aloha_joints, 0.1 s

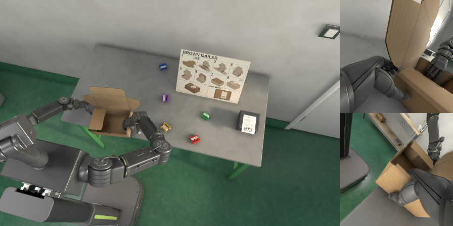R joints 45 43 -79 87 93 -51 -70, 422 -134 795, 1 -3 -100, -15 99 -4, 3, tips 16 29 104, 20 45 103, 3 45 102, -10 45 101, -24 48 91. L joints 31 37 -59 66 139 -43 -37, 484 99 837, -33 -82 -46, -92 40 -5, 57, tips 12 -1 105, 18 -71 105, 3 -70 105, -11 -71 102, -23 -73 92. Torso joints 802. Base. Camera -37 -548 2237, 39 12 -91, 24 -97 -3
[0.537, 0.645, -1.023, 1.160, 2.431, -0.757, -0.640, 0.71, 0.012, -0.001, 0.105, 0.018, -0.071, 0.105, 0.003, -0.070, 0.105, -0.011, -0.071, 0.102, -0.023, -0.073, 0.092, 0.789, 0.755, -1.379, 1.524, 1.622, -0.887, -1.227, 0.04, 0.016, 0.029, 0.104, 0.020, 0.045, 0.103, 0.003, 0.045, 0.102, -0.010, 0.045, 0.101, -0.024, 0.048, 0.091, 0.802, 0.000, 0.000, 0.000]

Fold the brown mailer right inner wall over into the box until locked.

[0.541, 0.640, -1.025, 1.150, 2.431, -0.761, -0.638, 0.70, 0.014, -0.001, 0.104, 0.018, -0.070, 0.105, 0.003, -0.071, 0.105, -0.011, -0.071, 0.102, -0.023, -0.073, 0.092, 0.776, 0.729, -1.378, 1.472, 1.634, -0.883, -1.263, 0.00, 0.016, 0.058, 0.089, 0.016, 0.031, 0.096, 0.004, 0.041, 0.100, -0.010, 0.043, 0.100, -0.023, 0.048, 0.091, 0.802, 0.000, 0.000, 0.000]
